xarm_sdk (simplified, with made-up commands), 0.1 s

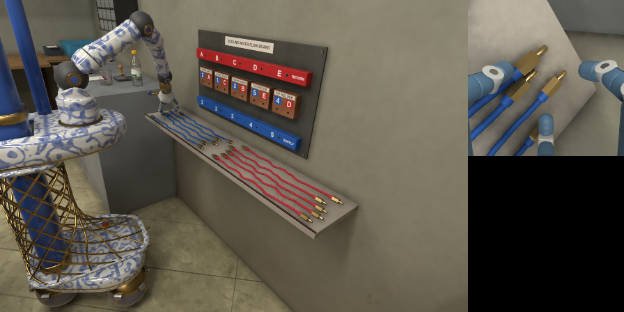R 529 323 796, 18 50 -85, 83 38 40, 73, tips 0 -44 146, 38 23 147, -38 22 147. Base. Camera 2 -1203 1314, 49 74 -46, 85 -53 4
arm.set_servo_cartesian([528.9, 323.2, 796.2, 154.5, -20.3, 123.7])
arm.set_gripper_position(435)
arm.move_thumb(0.0, -44.2, 146.4)
arm.move_index(38.4, 22.5, 147.0)
arm.move_middle(-38.4, 22.1, 146.8)
base.move(0.0, 0.0, 0.0)

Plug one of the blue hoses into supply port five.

arm.set_servo_cartesian([547.6, 323.7, 796.2, 154.4, -20.2, 123.7])
arm.set_gripper_position(433)
arm.move_thumb(0.0, -43.4, 145.9)
arm.move_index(38.4, 22.4, 147.0)
arm.move_middle(-38.7, 22.2, 146.8)
